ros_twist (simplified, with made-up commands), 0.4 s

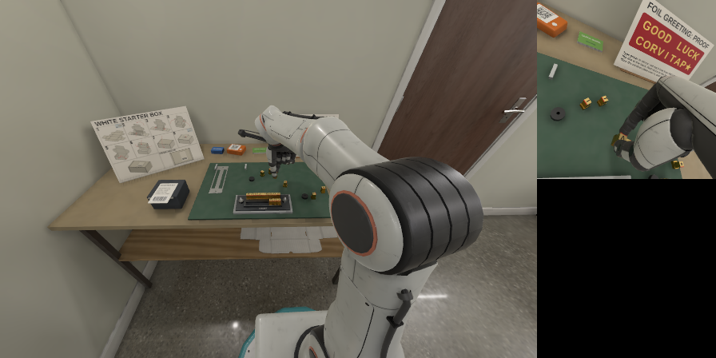R 650 93 109, -6 4 -100, 91 -42 -7, 0, tips 21 52 176, 23 82 178, 9 64 89, -14 61 79, -31 59 72. Base. Head -3 40. Camera 26 153 590, 77 -3 -64, -4 -100 0

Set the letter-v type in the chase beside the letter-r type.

twist: {linear: {x: -0.064, y: 0.027, z: 0.001}, angular: {x: 0.04, y: 0.04, z: -1.45}}
gripper: {position: 0.000}
thumb: {thumb_x: 0.000, thumb_y: 0.000, thumb_z: 0.000}
index: {index_x: 0.000, index_y: 0.000, index_z: 0.000}
middle: {middle_x: 0.000, middle_y: 0.000, middle_z: 0.000}
ring: {ring_x: 0.000, ring_y: 0.000, ring_z: 0.000}
little: {little_x: 0.000, little_y: 0.000, little_z: 0.000}
cmd_vel: {linear: {x: 0.000, y: 0.000}, angular: {z: 0.000}}
head: {pan: 0.00, tilt: 0.00}
